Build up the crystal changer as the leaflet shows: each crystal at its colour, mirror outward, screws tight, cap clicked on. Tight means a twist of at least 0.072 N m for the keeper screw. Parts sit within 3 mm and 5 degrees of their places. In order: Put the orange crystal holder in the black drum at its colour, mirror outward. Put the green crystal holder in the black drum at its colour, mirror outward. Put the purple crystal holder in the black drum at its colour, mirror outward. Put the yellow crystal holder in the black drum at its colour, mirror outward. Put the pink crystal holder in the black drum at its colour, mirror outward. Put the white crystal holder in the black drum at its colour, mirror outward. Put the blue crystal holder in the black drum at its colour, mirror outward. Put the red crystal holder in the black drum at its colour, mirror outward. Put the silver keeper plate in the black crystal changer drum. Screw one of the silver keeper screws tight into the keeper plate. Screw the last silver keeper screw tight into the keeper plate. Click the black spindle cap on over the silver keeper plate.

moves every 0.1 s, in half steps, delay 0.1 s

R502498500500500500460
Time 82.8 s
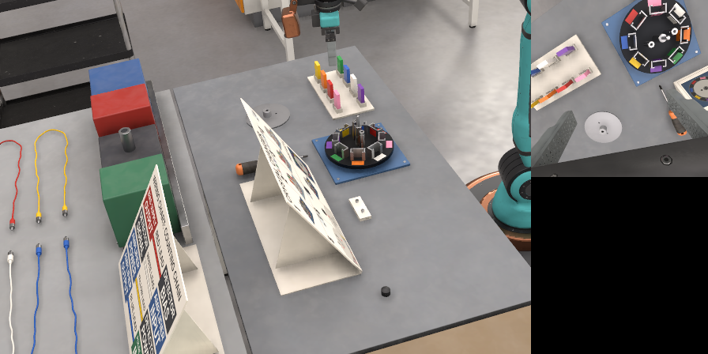C539 R513734665500600500497500400110

R500502508500498500460
R499506524500496500460
R497514553500486500460
R496520581500468500460
R493526596500444500476
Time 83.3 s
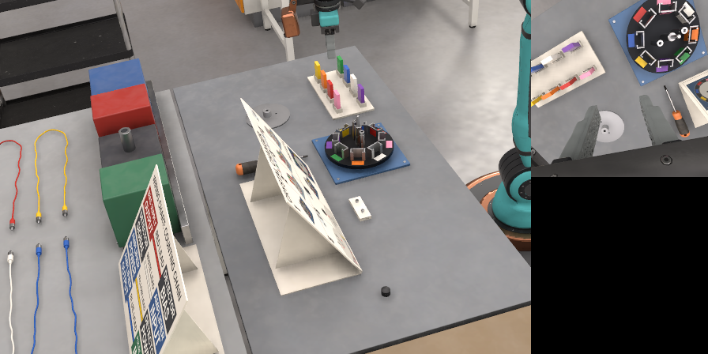C539 R512736671500600500503500400038

R492526598500426500500
R493526595500414500500
R493524593502410500500
R494524591502410500500
R492526590502410500500
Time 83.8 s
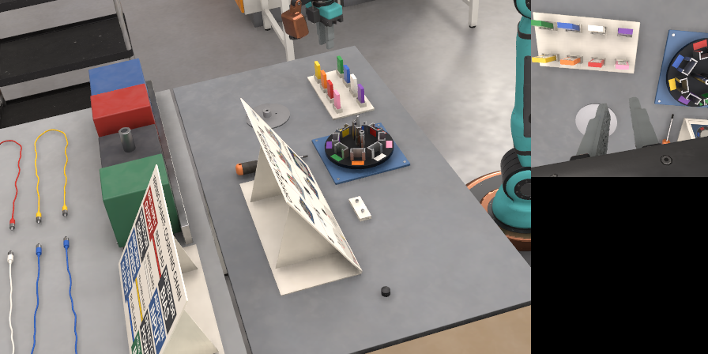C539 R510743693500600500560500420025

R492530588500410500500
R493534584500408500500
R495544576500410500500
R497554567502412500500
R497570555502420500500
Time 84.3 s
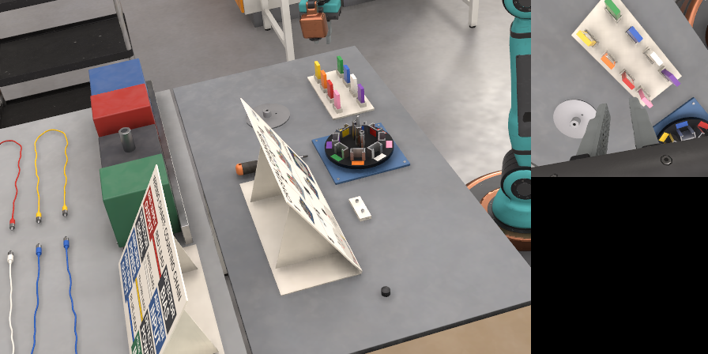C539 R509751713500600499598500479025

R497582542502428500500
R498588530500446500500
R500586518500468500500
R502572509500486500500
R504552503
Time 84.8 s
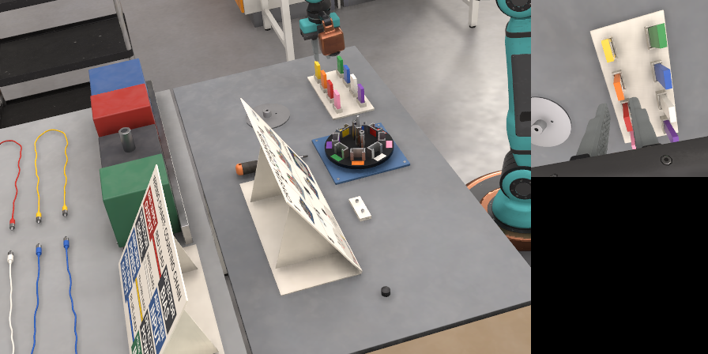C539 R508771721500600500597500524025

R502528500
hold
R500500498
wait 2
R502498498
hold
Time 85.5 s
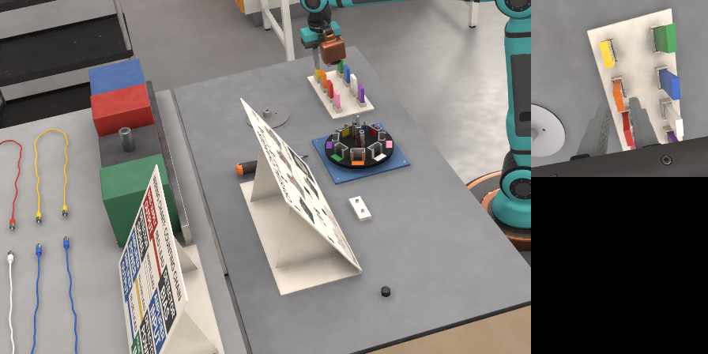C539 R508776721500600500597500525025

hold
R505496497
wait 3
R500500498
R500510498500498500500
R498524498
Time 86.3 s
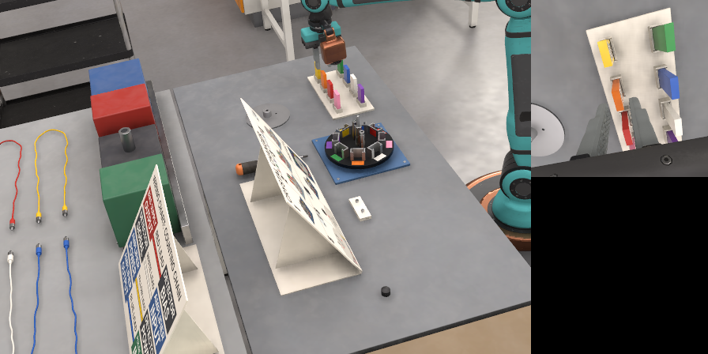C539 R508776721500600500597500525025

R498532498
R500532498
R502524498
R502516498
R500508500
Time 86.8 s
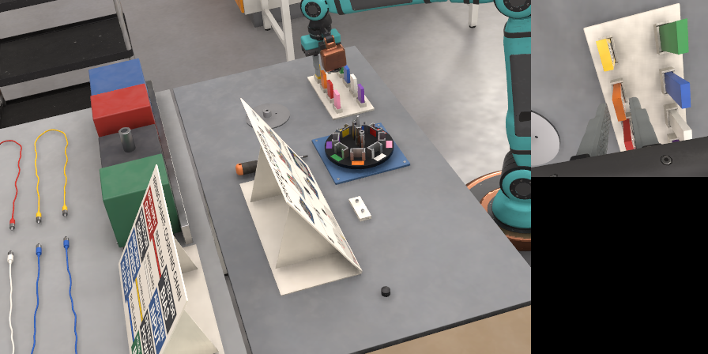C539 R508783721500600500597500526025

R500504500502500500475
hold
hold
hold
R502496498
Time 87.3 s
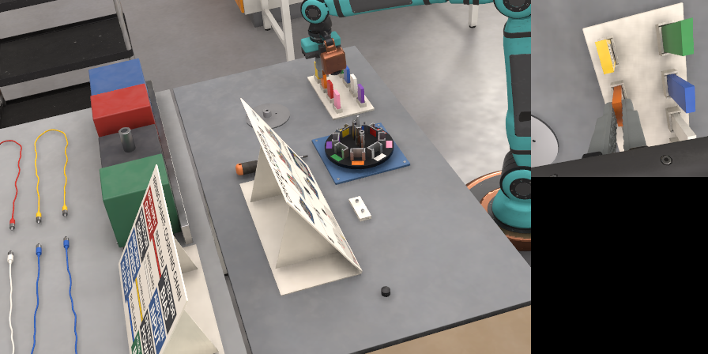C539 R507784721500600500597500526009

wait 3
R502480498
R502458498
R503424496
R504398491500504500500
R504382478500514500500
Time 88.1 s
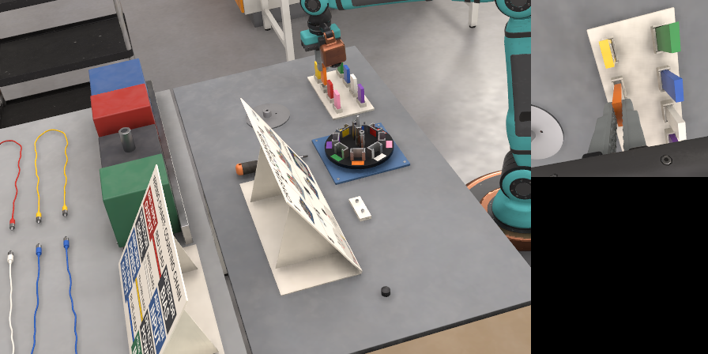C539 R507776721500600500597500525009

R508382463500524500500
R512396439500536500500
R516416420500546500500
R521442396500562502500
R523464378500574502500
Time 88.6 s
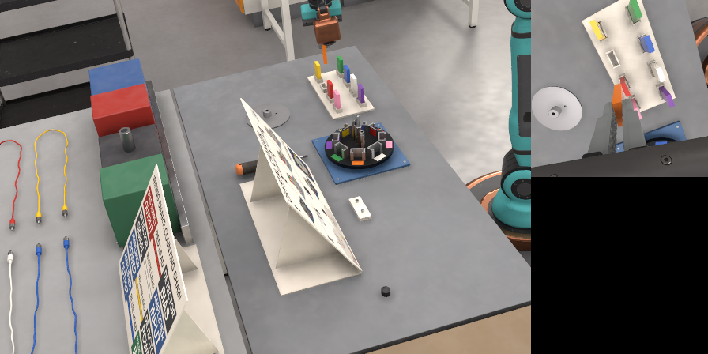C539 R510753709500600501600500500009

R526480364500582502500
R527492359498586500500
R527498357498588500500
R530498355498590502500
R530498353498590502500
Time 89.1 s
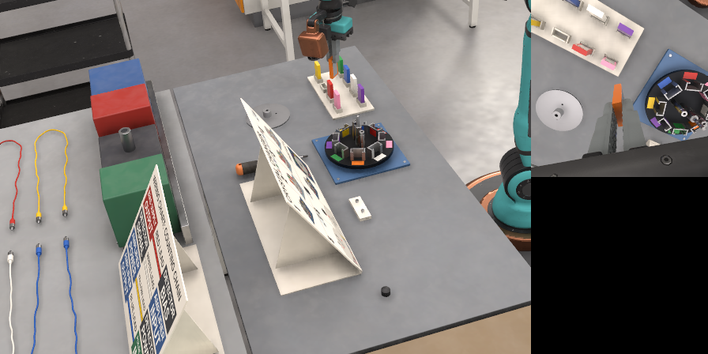C539 R515749678500600501579500438009

R530498353498588502500
R528500355498588500500
R527502357498586500500
R527506359498580500500
R527514367498568502500
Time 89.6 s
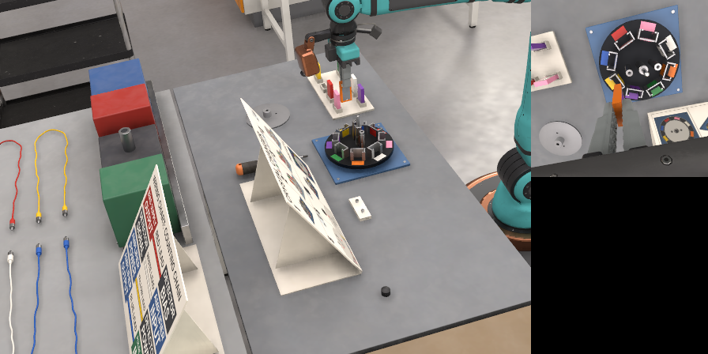C539 R521749645500600501520501402009

R524536384498550500500
R519560408498534500500
R510580439498520500500
R507582467
R505568487
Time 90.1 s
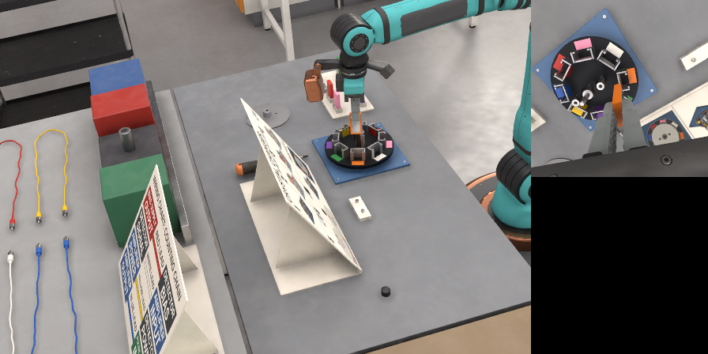C539 R524761623501600500488500401009

R505546497
R502524500
hold
hold
hold
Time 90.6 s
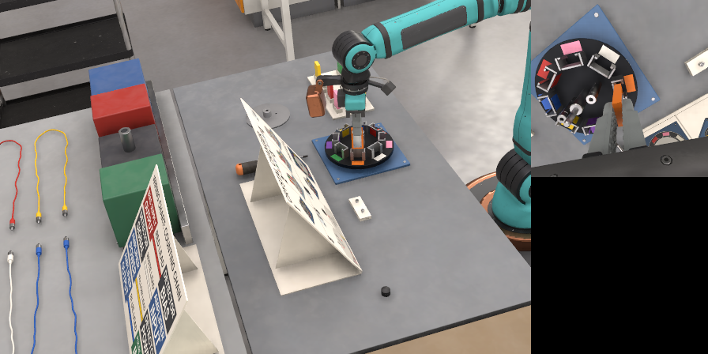C539 R525770622500600500487500401009

R502496500500502500500
hold
R502498502
R502502502
R502506502
R502510500
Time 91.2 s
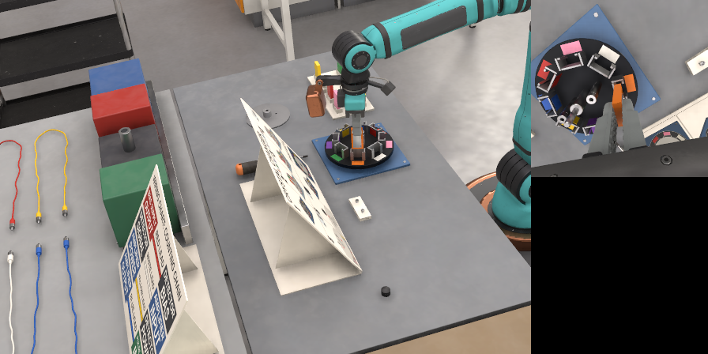C539 R525770622500600500487500401009

R502510500
R502510500
R502510502
R502512502
R502512500
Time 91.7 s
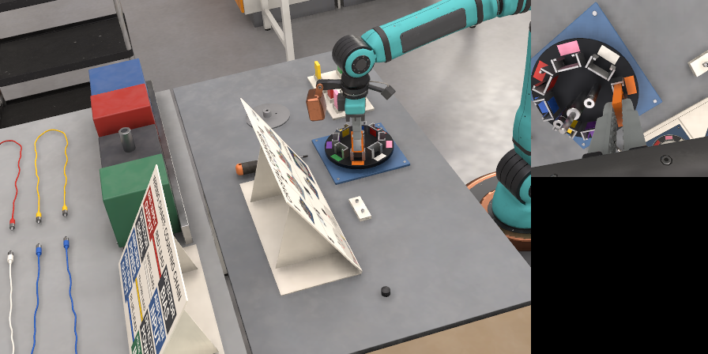C539 R525773622500600500487500401009

R502510500
R502510500
R502510500
R502512500
R502512500
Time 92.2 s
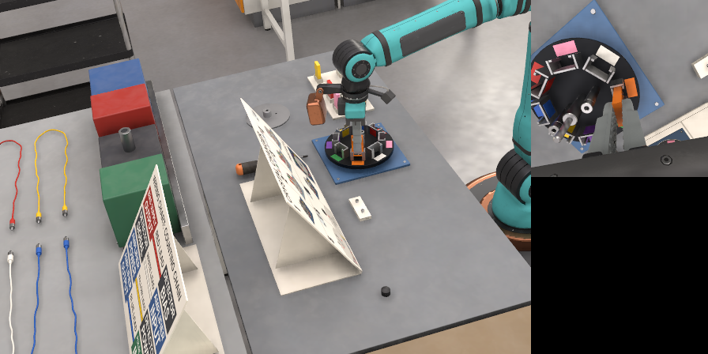C539 R524776622500600500487500401009

R502510502
R502506502
R502504502
R502502500
R502500500502500500514
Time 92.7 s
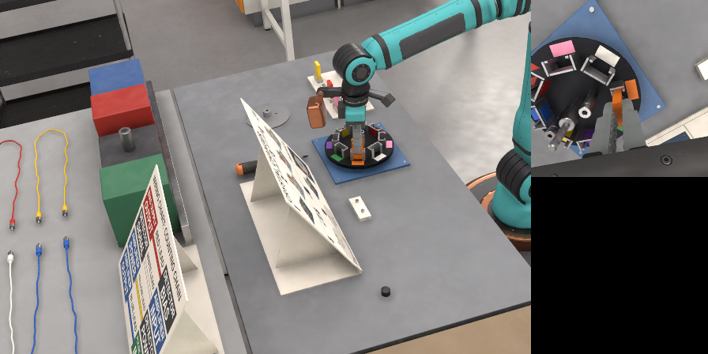C539 R524779622500600500487500401009

R502498500502500500512
hold
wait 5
R503498505
hold
hold
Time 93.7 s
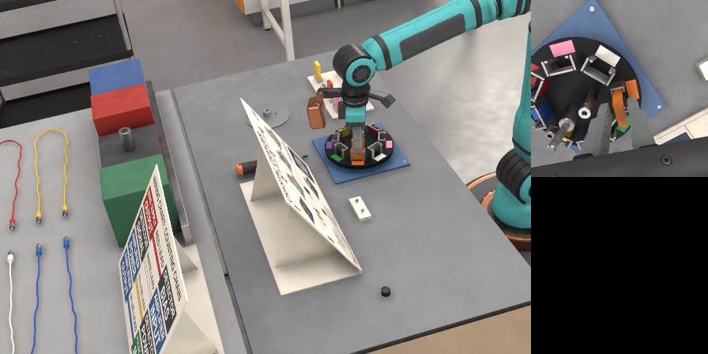C539 R524779623500600501487501401021

hold
R502480500
R502460502
R500432508
R500418520498498502500
R499418553498490500500
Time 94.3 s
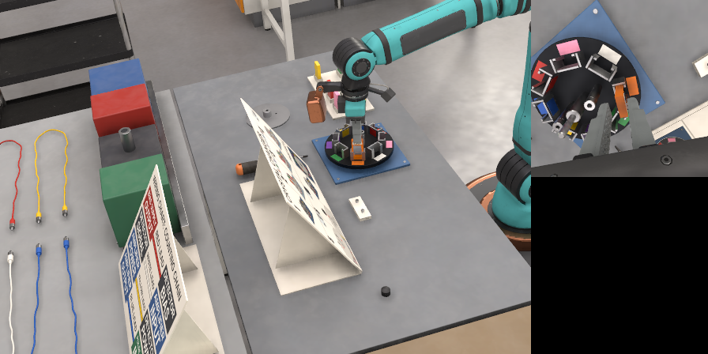C539 R524773623500600501487501401021

R500434588500480500504
R500456622500464500500
R498476638500448500500
R499488647502432500500
R496494648502422500500
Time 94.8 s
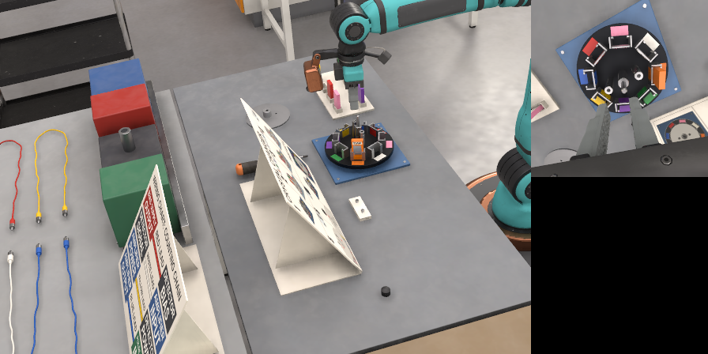C539 R524760643500600499507499400025

R498498651502416500500
R496500650502414500500
R498500651502414500500
R496498650502414500500
R498498651502414500500
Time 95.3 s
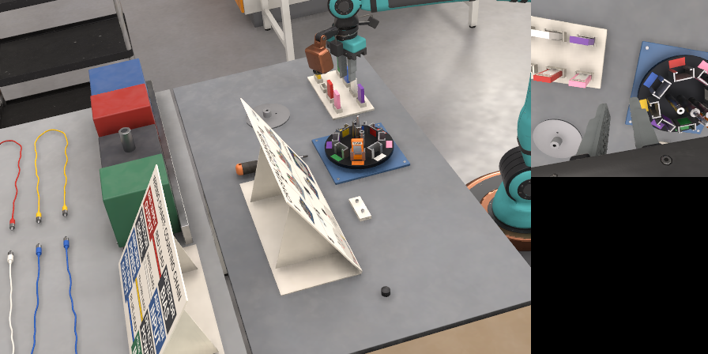C539 R523759677500600499566500424025

R496498650502412500500
R498500651502412500500
R496500650502414500500
R496502648502422500500
R497510644502430498500
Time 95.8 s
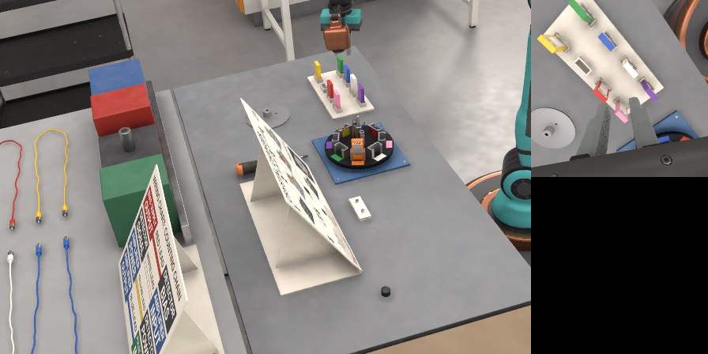C539 R522759711499600499599500483025

R498530630504446499500
R498552610504462499500
R499570575502478500500
R499578545502488500500
R500568518
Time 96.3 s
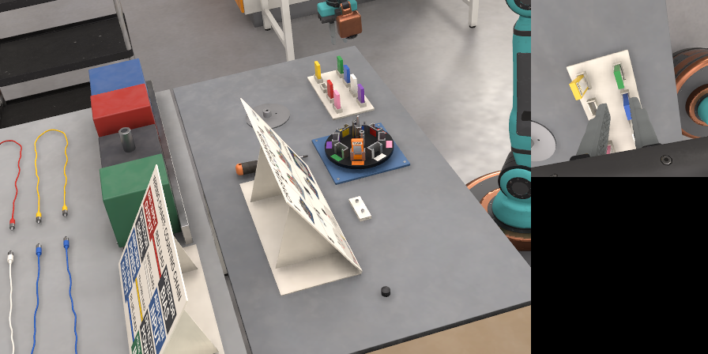C539 R522767739500600499597500523025

R501548506
R502524500
hold
hold
hold
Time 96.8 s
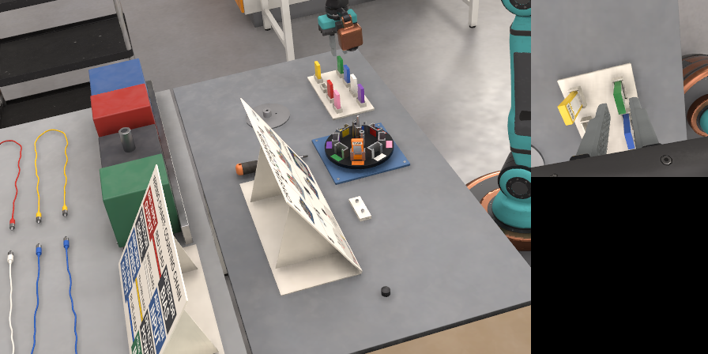C539 R522777741500600500597500525025

hold
hold
R501498496
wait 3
R503508496
R503520496
R503528496
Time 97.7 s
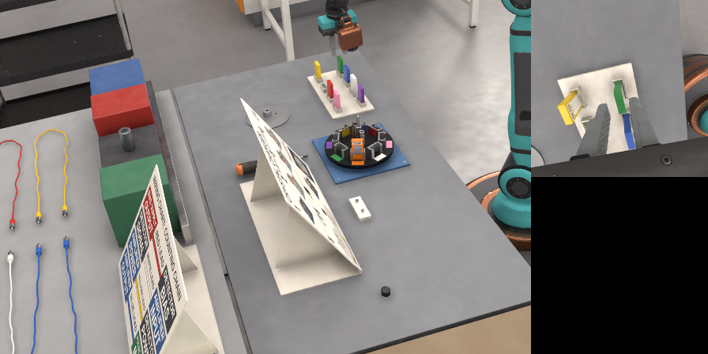C539 R521778741500600500597500525025

R502526498
R502518498
R502512498
hold
R502500498500500500475
